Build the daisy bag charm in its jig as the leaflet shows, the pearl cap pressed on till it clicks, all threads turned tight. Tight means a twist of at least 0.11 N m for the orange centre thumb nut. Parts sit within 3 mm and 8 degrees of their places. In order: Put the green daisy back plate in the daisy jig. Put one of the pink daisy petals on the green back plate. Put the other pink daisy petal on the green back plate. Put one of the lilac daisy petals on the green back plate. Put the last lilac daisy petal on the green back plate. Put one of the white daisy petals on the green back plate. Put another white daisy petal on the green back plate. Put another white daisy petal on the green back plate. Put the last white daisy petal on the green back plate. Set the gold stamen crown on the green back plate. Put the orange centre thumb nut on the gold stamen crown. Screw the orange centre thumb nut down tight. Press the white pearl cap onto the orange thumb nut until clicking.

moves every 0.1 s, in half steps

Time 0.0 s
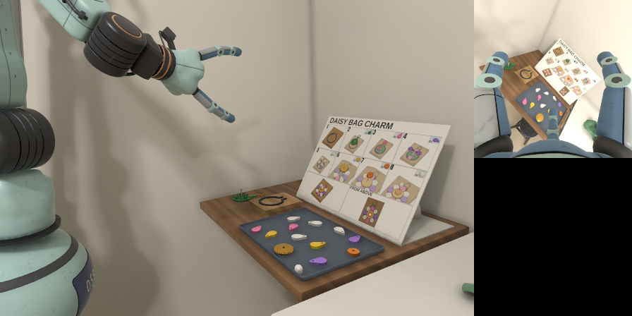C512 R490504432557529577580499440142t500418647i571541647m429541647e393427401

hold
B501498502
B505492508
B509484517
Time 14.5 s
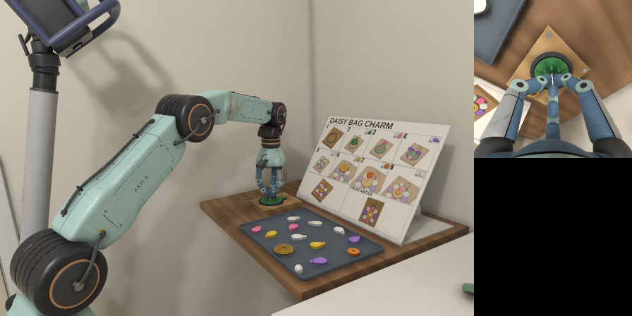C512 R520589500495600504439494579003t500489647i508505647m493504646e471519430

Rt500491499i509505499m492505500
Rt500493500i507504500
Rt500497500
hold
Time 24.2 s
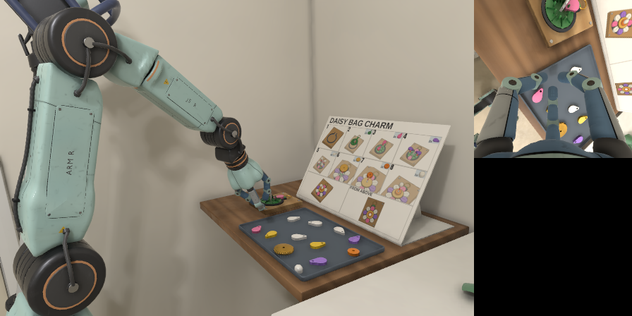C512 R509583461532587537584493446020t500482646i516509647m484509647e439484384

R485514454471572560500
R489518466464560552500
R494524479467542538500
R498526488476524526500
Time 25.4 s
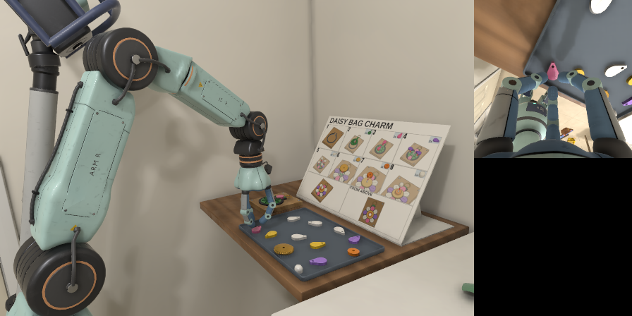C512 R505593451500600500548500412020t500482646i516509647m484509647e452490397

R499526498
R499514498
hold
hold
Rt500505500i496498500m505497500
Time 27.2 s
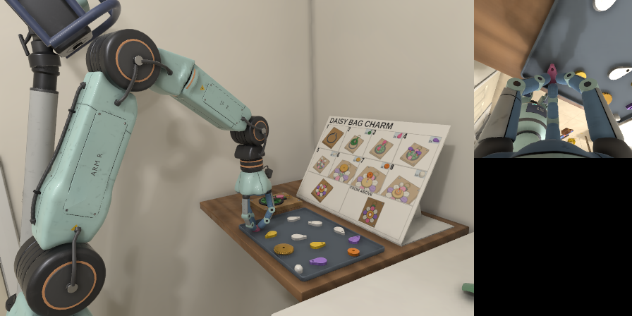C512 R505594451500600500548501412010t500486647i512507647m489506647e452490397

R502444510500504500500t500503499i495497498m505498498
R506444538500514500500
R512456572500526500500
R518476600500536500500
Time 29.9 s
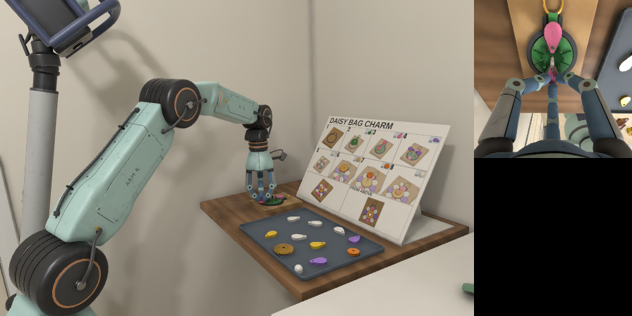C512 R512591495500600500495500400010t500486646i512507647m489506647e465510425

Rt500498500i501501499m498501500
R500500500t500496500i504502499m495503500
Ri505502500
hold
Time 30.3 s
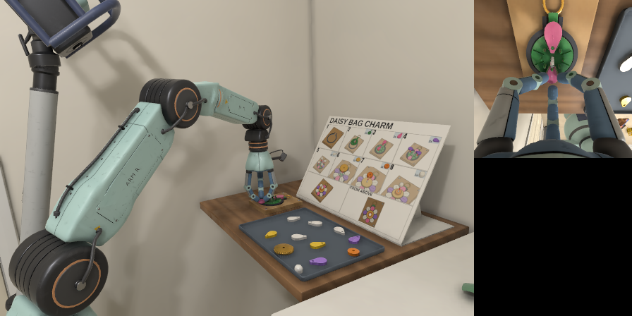C512 R512591495500600500495500400018t500483646i515508646m485508646e465510425

Ri502501500
hold
hold
R500482500503500497500
R502464495509500495500
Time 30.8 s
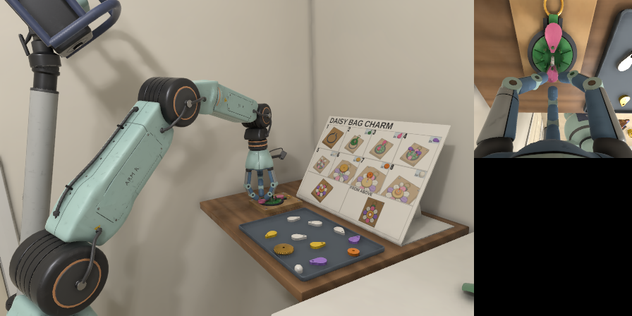C512 R513588495501600502495502400020t500482646i516509646m484509646e465510424

R515452471522498485500
R532450443536494476500
R548466418544492462500
R558488404545492454500
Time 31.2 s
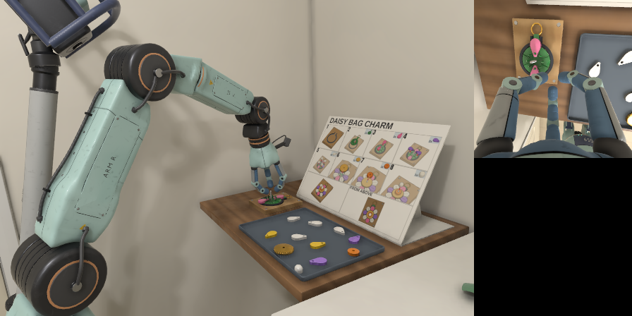C512 R521580482521593529503529404020t500482646i516509646m484509646e457495406

R562500398534494447500
R565504399521496447500
R566508403504496458500
R570510406488498473500
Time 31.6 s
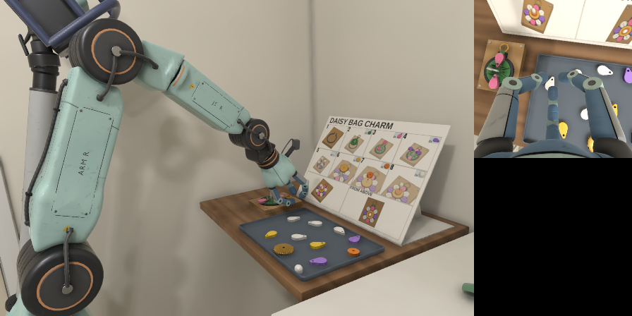C512 R536581461549577540517537409020t500482646i516509646m484509646e448487391

R575510408475500490500
R578512407467498508500
R581512408459496528500
R579514415458496541500
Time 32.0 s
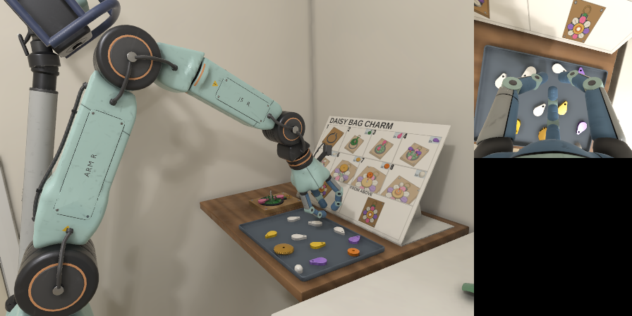C512 R553583441539590521518515403020t500482646i516509646m484509646e455490393

R573518426461496551500
R559522442469496554500
R539526462479496546500
R522526479487498533500
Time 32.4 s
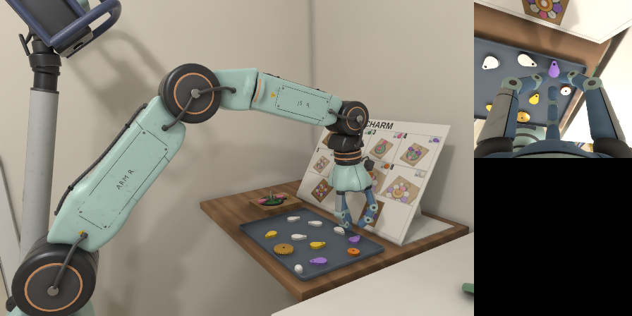C512 R563588430505600503519502402020t500482646i516509646m484509646e479506399

R508516493493500515500
R504508499498500505500
hold
hold
hold
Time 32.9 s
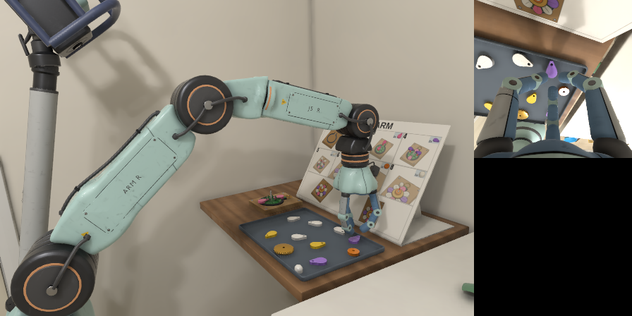C512 R564590430500600501519500402020t500482646i516509646m484509646e484512400

R499512503
R499526503
R499530503
R498524501
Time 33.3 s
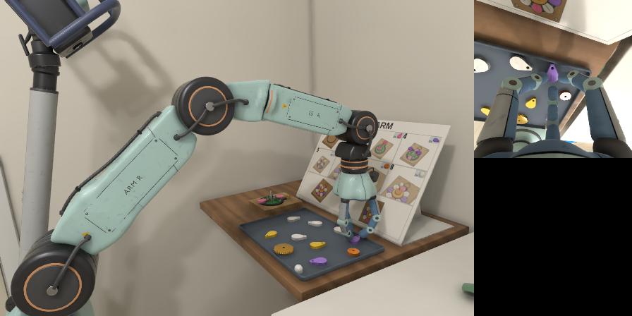C512 R564594430500600500519500402020t500482646i516509646m484509646e485512400

R500514500
hold
hold
Rt500504500i497498500m504498500
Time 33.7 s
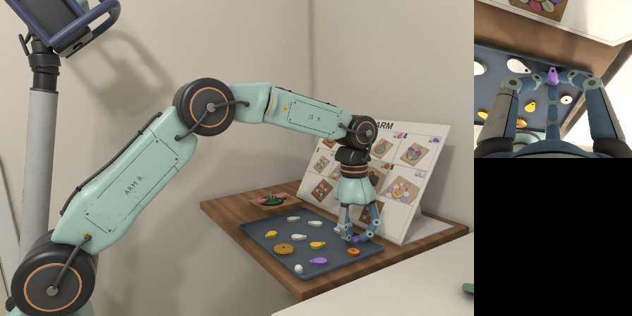C512 R564596430500600500519500402020t500482646i516509646m484509646e485513401

hold
R500500500498500501500t500504500i497498500m504498500
Rt500501500i500501500m501500499
Rt500503498i496498498m505497497
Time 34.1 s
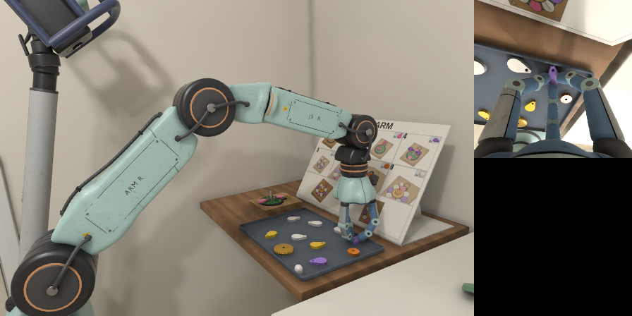C512 R564595430500600500519500402013t500486646i514508646m488507647e485513401

Rt500505498i494497497m507496497
Rt500503499i496498499m504498499
hold
Ri495498498m504498498
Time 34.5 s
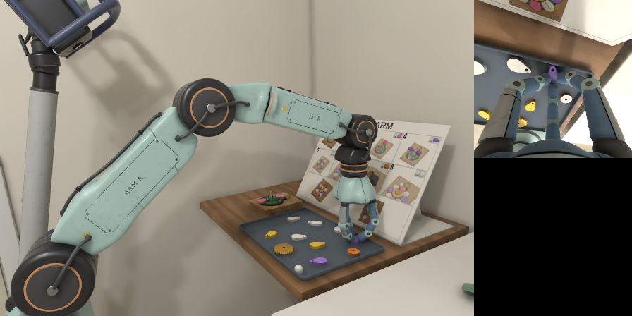C512 R564595430500600500519500402011t500488646i513508646m489506646e485513401

Rt500503499m505497498
Ri495496497m505497497
R500500500
R500490500
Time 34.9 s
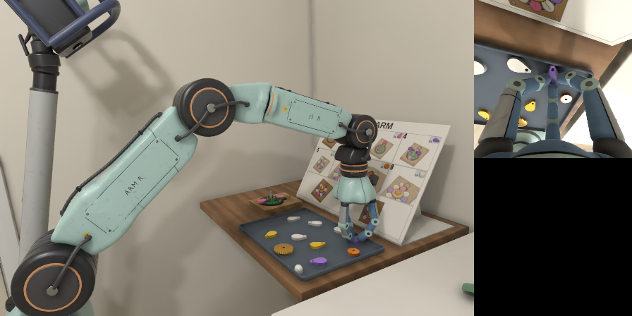C512 R564595430500600500519500402010t500487646i513508646m489506646e485513401

R500476500
R499458503
R493444509500494500500t500503498i495498498m504498498
R477446536500478500500t500502499i496498499m503499499
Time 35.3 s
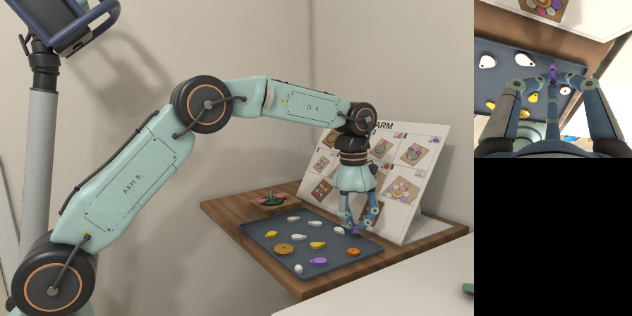C512 R563587431500600500521500402010t500487646i513507646m490506646e483511401

R459458567500460500500i496498498
R446476590500446500500
R439492600500440500500
R437498605501438502500
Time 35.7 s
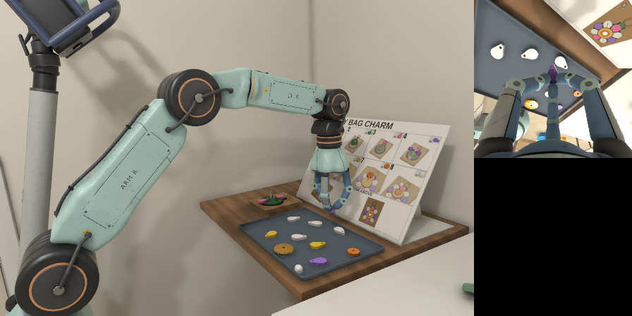C512 R552581448501600500554499416010t500487646i513507646m490506646e477508406

R437498605501438502500
R438500602501438502500t500503498m504498498
R437500600500438500500i495497498
R440498597500440500500i496498498
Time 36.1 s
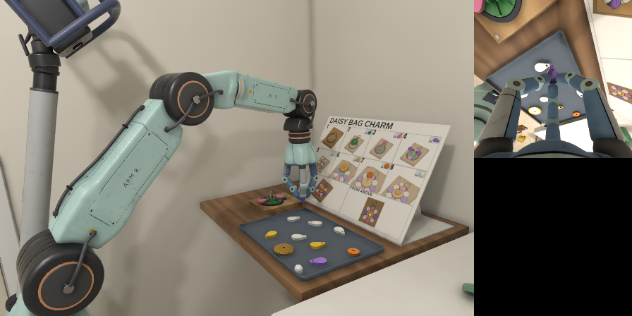C512 R538581470501600499587499450010t500487646i513507646m490506646e473509414

R442498592501446502500t500503499i497498498m503498498
R451502580501452502500
R461504566501460502500i496498498
R471516547501470502500
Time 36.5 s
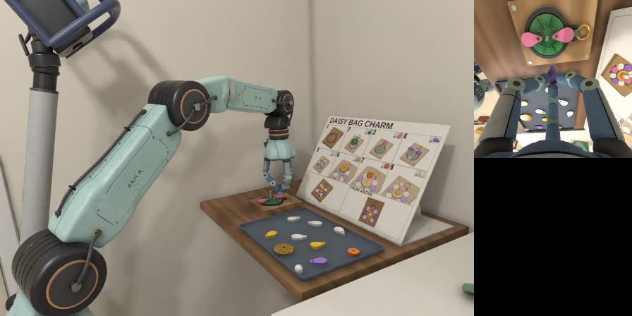C512 R527581487500600499599500485011t500487646i513507646m489506646e470512423

R481526530502482499500
R490528514502492499500m504498498
R497520503
R500512500i496497498
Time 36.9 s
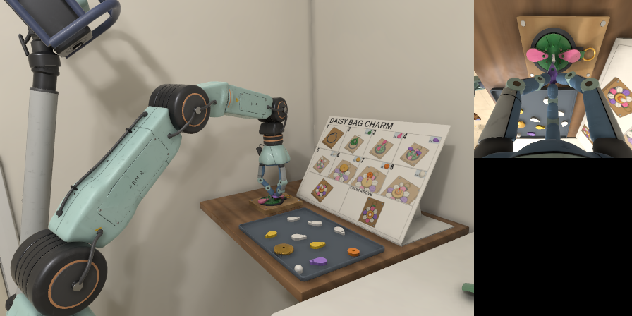C512 R524586491500600500600500493011t500487646i513508646m489506646e470514425

hold
hold
hold
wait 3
R502508499
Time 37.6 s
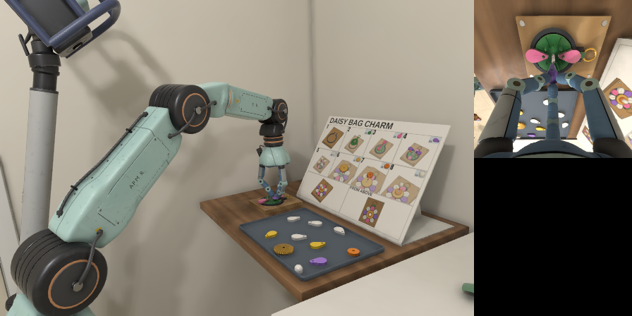C512 R524587491500600500600500493011t500487646i513507646m489506646e470514425

R503516501500502500500
R501520502
R500518500
Rt500502499i497498499m502499499
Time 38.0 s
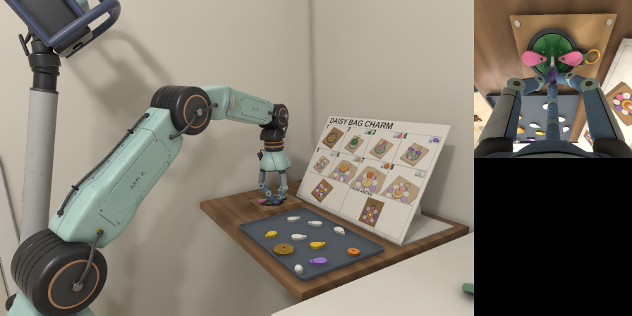C512 R524591491500600500600500492011t500487646i513507646m489506646e470514425

R500504500t500498500i501500500m498501500
Rt500496501i503501501m495503501
Rt500495501i503502501
hold
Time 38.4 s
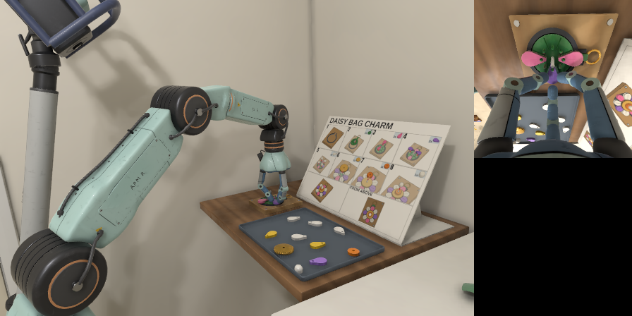C512 R524591491500600500600500492018t500483647i515508647m485508647e470515425

Rt500499500i501501500
hold
hold
R500482500502500499500
R500464494507498495500
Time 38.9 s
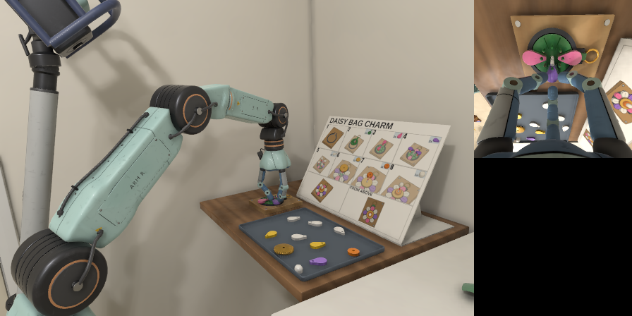C512 R524588491501600501600499492019t500482647i515509647m484509647e470514425

R503450467520488484500
R505450434530476472500
R508464401533464458500
R508486384529456446500
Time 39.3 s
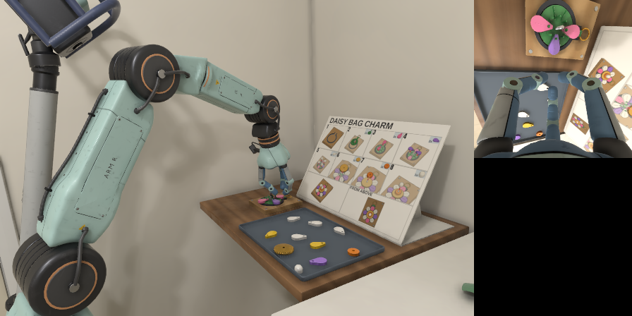C512 R527580476522594525596475510019t500482647i515509647m484509647e459496406

R508500378518456440500
R510506377503460439500
R512508378485462448500
R515510379470464460500
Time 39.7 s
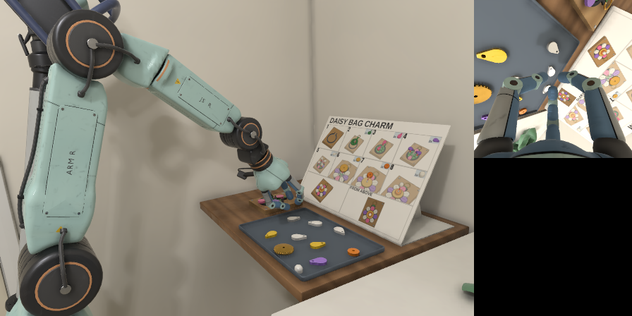C512 R530580453547580536574442533019t500482647i515509647m484509647e442485386

R519510384458464479500
R523512383447464496500
R527514383442462517500
R530514386442460534500
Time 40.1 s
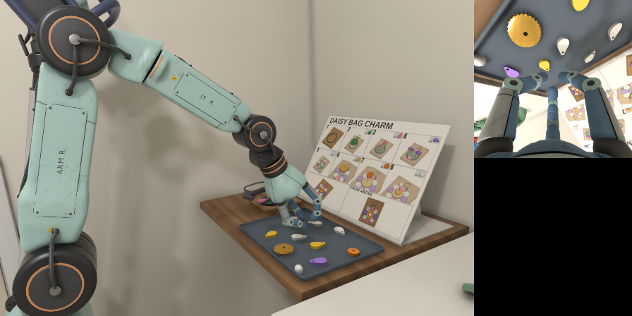C512 R535583425540590518555460573019t500482647i515509647m484509647e439484385

R530518403454464547500
R526522420465468554500
R519526448477478547500
R513526472487488535500
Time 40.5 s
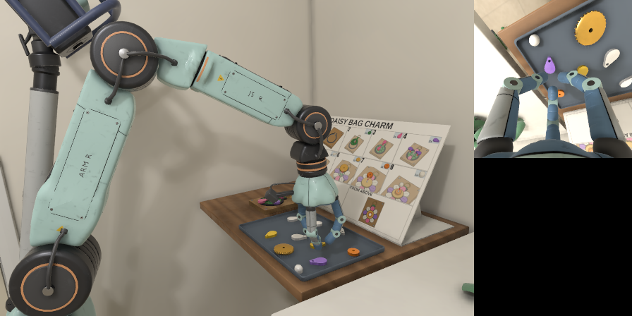C512 R539588410506600502544496589019t500482647i515509647m484509647e457490389

R506518487492496520500
hold
R500502500
R500502500500500500500
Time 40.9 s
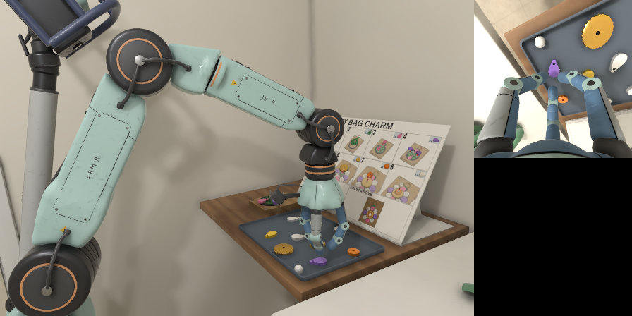C512 R539589409500600500544500590019t500482647i515509647m484509647e462493390

hold
hold
R499514503
R500528504
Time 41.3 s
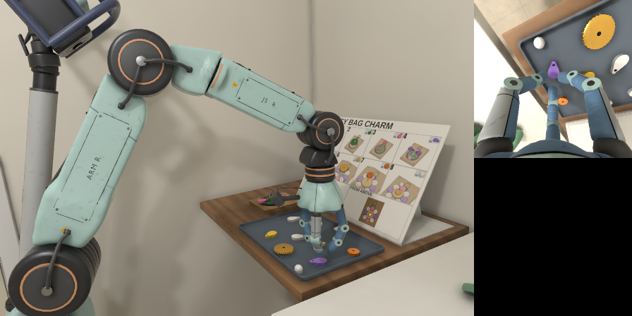C512 R539591409500600500544500590019t500482647i515509647m484509647e463493390

R501530502
R500526500
R500516500
hold
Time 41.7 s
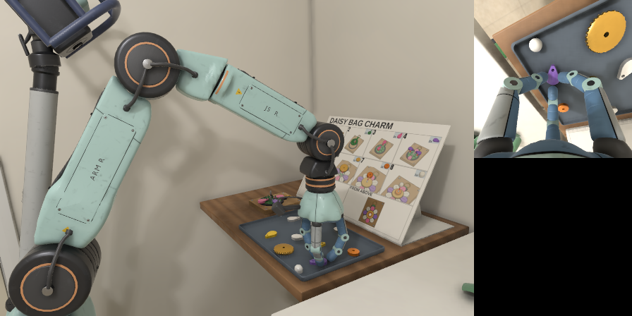C512 R539596409500600500544500590019t500482647i515509647m484509647e465494391

hold
Rt500501500i496497500m505497500
hold
Ri500500499m505497500
Rt500503499i497499498m503499498
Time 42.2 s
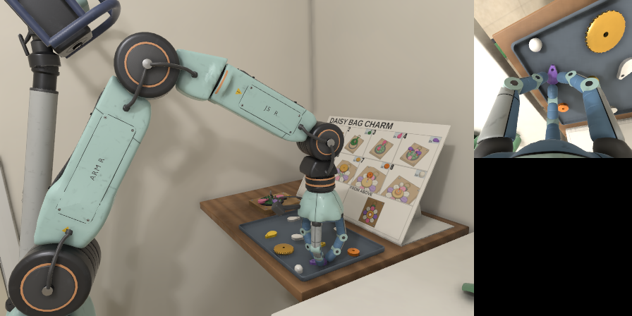C512 R539596409500600500544500590016t500483647i514508647m487507648e465494391

Rt500506497i493496496m507497496
Rt500504498i495497498m504498497
Rt500503499m504498498
Rt500503499i495497498
Rm504498498
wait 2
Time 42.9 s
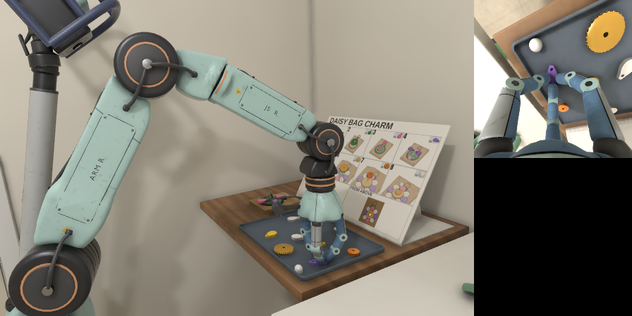C512 R539596409500600500544500590011t500486646i512507646m490506646e465494391

R500490500
R500476500
R499456503500498500500
R497442510500494500500
